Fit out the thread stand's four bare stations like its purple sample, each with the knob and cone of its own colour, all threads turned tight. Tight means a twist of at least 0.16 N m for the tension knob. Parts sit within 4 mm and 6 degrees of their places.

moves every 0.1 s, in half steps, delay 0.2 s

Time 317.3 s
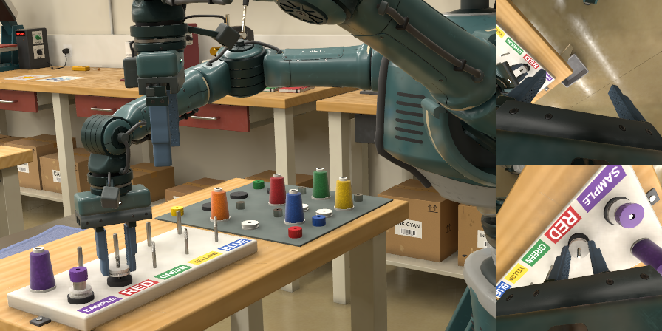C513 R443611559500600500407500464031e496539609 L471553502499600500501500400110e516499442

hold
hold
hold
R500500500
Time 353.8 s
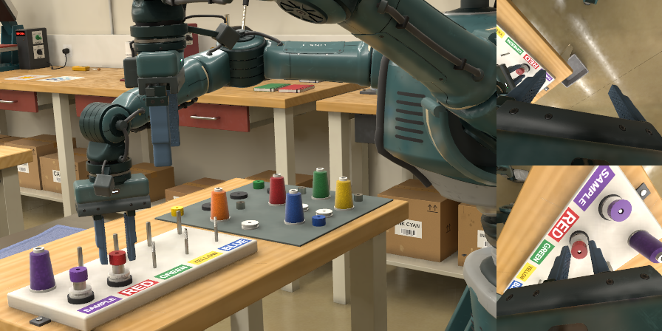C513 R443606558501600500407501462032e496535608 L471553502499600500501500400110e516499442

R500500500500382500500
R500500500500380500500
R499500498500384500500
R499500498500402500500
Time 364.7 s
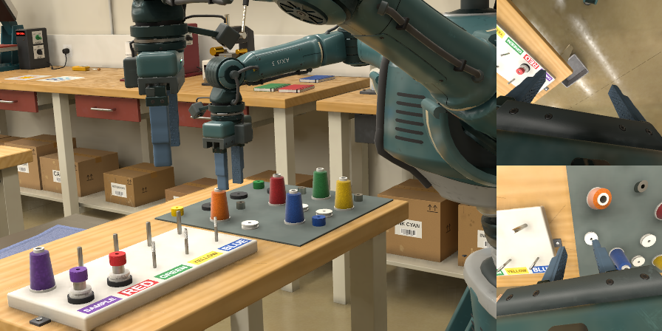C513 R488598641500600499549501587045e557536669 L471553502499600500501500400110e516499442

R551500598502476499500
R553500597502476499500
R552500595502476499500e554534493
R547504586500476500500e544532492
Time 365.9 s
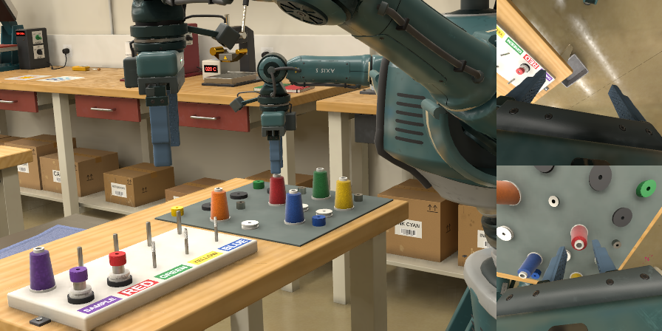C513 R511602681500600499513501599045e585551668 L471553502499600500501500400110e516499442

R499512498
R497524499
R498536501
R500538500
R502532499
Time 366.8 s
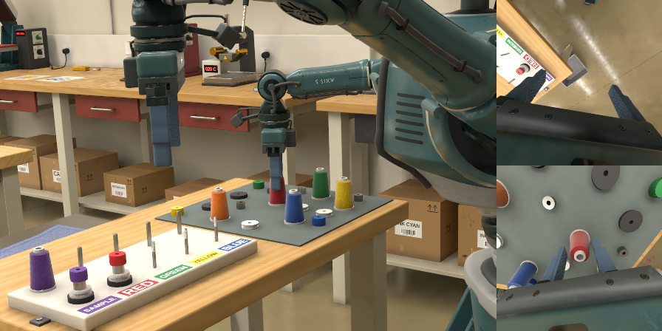C513 R511611681500600499513501599045e584550668 L471553502499600500501500400110e516499442

R498500501500500500492
hold
R500500500500500500492
R500500500500500500492
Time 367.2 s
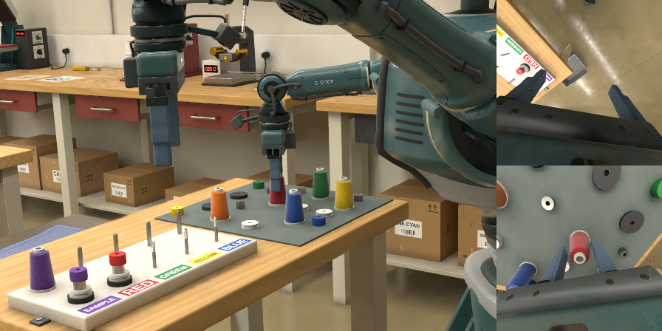C513 R511612681501600499513501599040e584550668 L471553502499600500501500400110e516499442

hold
R500500500500500500492
hold
R500500500500500500492
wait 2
R500482500e503510498
R499462498
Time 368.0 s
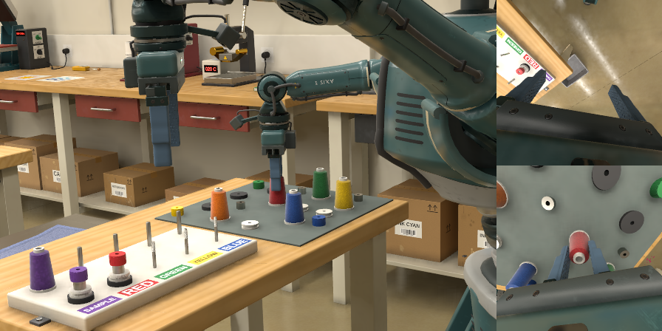C513 R511612681501600499513501599032e584550668 L471553502499600500501500400110e516499442

R495432491500496500500
R486410480500492500500
R468414458500486500500
R453436437500480500500
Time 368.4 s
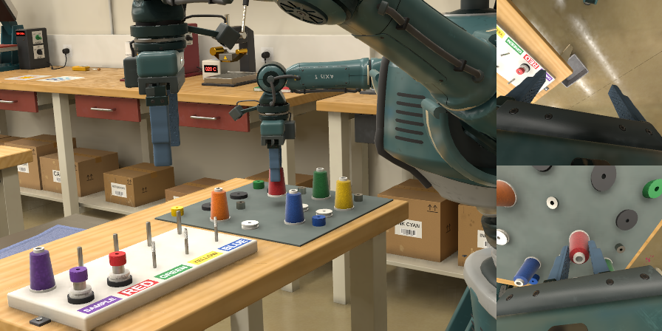C513 R511604681500600499512501599032e584550668 L471553502499600500501500400110e516499442

R440464422500478500500
R433486414500478500500
R431500411500478500500
R432502410500476500500
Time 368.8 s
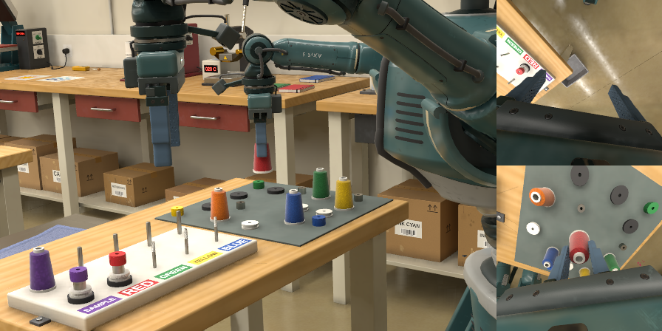C513 R500590667500600499498501600032e572543670 L471553502499600500501500400110e516499442

R432500410498476501500e421456489
R432500413498478501500e415452483
R430498414498478501500
R432500413500478500500
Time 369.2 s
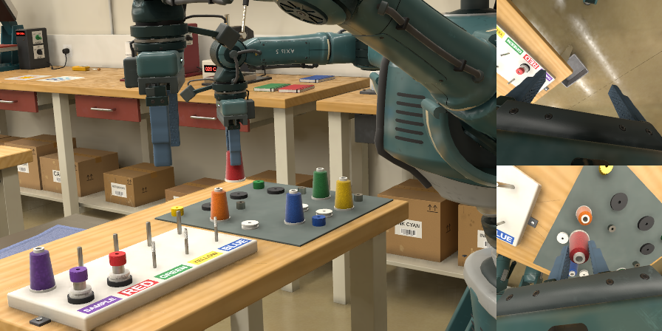C513 R487590651501600500483500599032e559536669 L471553502499600500501500400110e516499442

R432500413500478500500
R433500412498478501500
R432500413498476501500
R431498411498476501500
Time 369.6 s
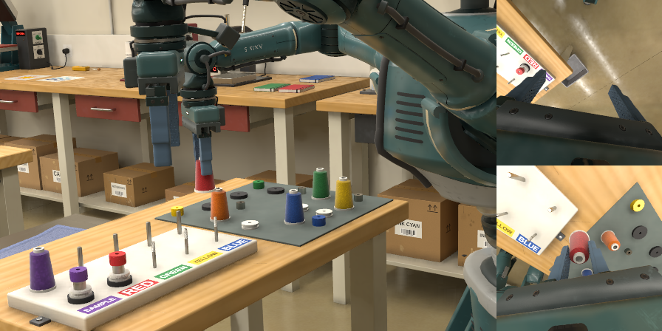C513 R473590633501600500468500595032e540528662 L471553502499600500501500400110e516499442

R431500411500478500500e419480434
R432500413501478502500
R432498413501478502500
R432500413498478501500
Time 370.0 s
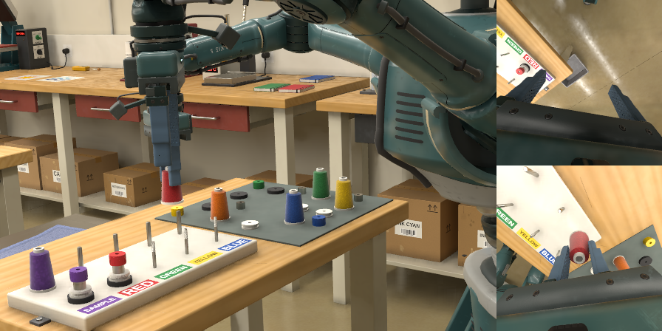C513 R458590614501600499452501588032e522524650 L471553502499600500501500400110e516499442

R432500413498478501500
R432500413501476502500
R432498413501476502500
R433500414501478502500
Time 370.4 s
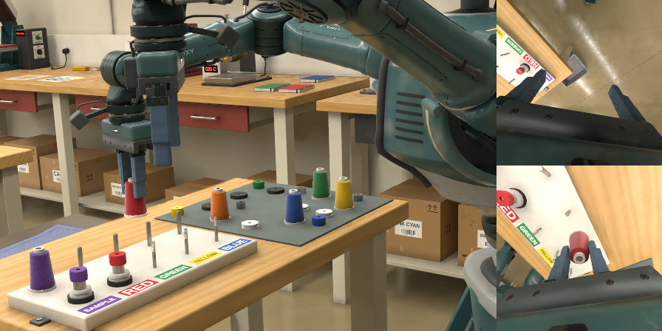C513 R444590596501600499439501579032e507524633 L471553502499600500501500400110e516499442

R437502421501478502500
R446504432501480502500
R463512454500486500500
R482518478500492500500
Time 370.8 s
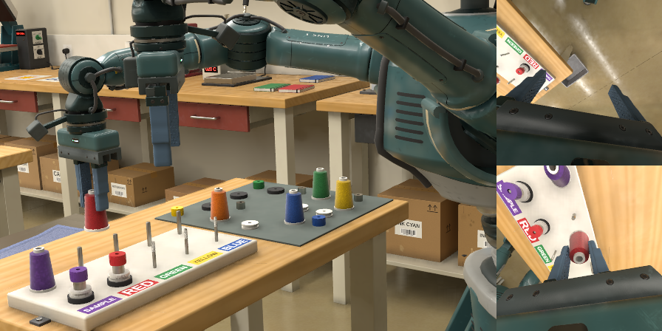C513 R428590576501600500425500566032e495530605 L471553502499600500501500400110e516499442

R493514497
hold
hold
R500500500
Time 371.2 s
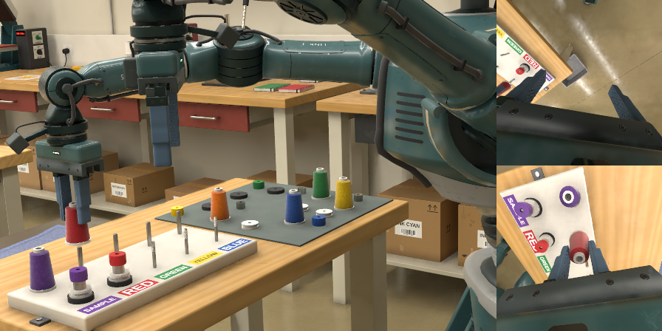C513 R425593572501600500422501562032e494533599 L471553502499600500501500400110e516499442

hold
R500506500
R501510502
R501512502
R501512502
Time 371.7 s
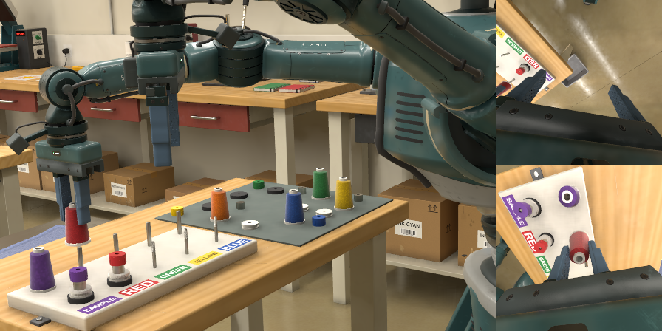C513 R425593572500600500422500562032e494533599 L471553502499600500501500400110e516499442

R502514499
R500518500
R500526500
R500534500
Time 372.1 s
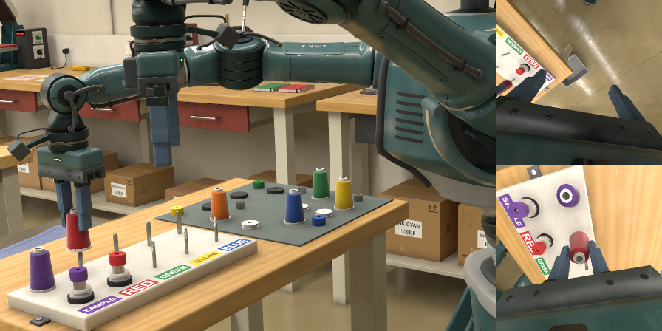C513 R425596572500600500422500562032e494534599 L471553502499600500501500400110e516499442

R500536500
R500534500
R500524500
R500516500
